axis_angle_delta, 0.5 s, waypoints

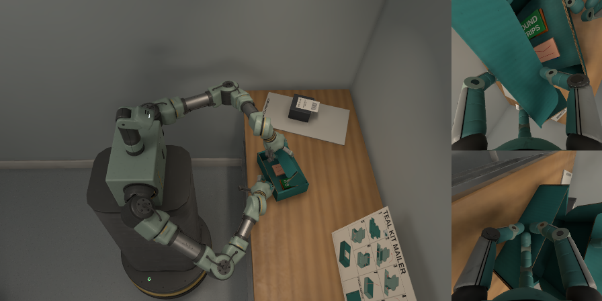R 541 54 901, 26 78 -57, 62 32 71, 9, tips 0 -14 146, 12 7 147, -9 3 145. L 618 131 1030, 47 6 -88, -84 -25 -47, 60, tips 0 34 146, 30 -28 146, -29 -26 147. Base. Camera 343 -770 2356, 1 57 -82, 100 -2 0

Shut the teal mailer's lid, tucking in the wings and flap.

right position: 0.2 0.1 0.0; rotation: -0.30 0.20 0.93 0.4; gripper: 1.8; thumb: 0.0 0.0 0.0; index: 0.0 0.0 0.0; middle: -0.8 1.1 0.4
left position: -1.2 -0.5 -1.6; rotation: 0.38 -0.91 -0.18 2.7; gripper: 4.7; thumb: 0.0 -0.5 -0.1; index: -0.6 1.4 -0.2; middle: 0.6 1.3 -0.2
base: 0.0 -0.1 0.0
